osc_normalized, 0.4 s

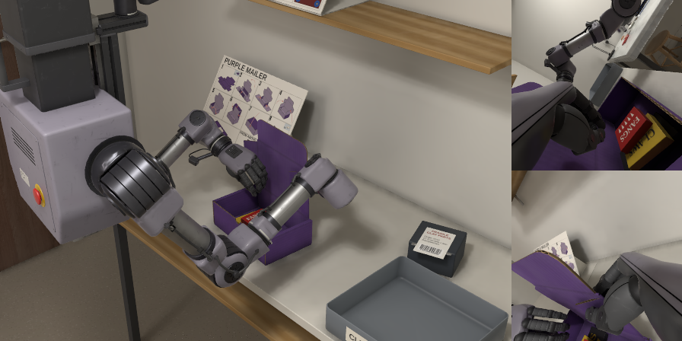R 594 -19 947, -26 88 -41, 97 23 -11, 4, tips 14 28 123, 20 47 124, 5 48 125, -11 52 120, -28 48 109. L 520 93 877, 34 -39 -85, 9 92 -39, 0, tips 15 -41 122, 21 -53 125, 5 -55 124, -12 -56 122, -30 -57 109. Base. Camera -406 -1243 1872, 50 71 -50, 81 -58 -2

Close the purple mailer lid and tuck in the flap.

[0.000, 0.000, 0.000, 0.000, 0.000, 0.000, 1.00, 0.000, 0.000, 0.000, 0.005, 0.006, 0.008, 0.000, 0.000, 0.000, 0.001, -0.008, 0.000, 0.000, 0.000, 0.000, 0.009, 0.084, 0.069, -0.062, 0.032, 0.003, 0.96, -0.002, 0.011, 0.011, 0.001, -0.014, 0.004, 0.000, -0.004, 0.004, 0.000, 0.000, 0.000, 0.000, 0.000, 0.000, 0.000, 0.000, 0.000]
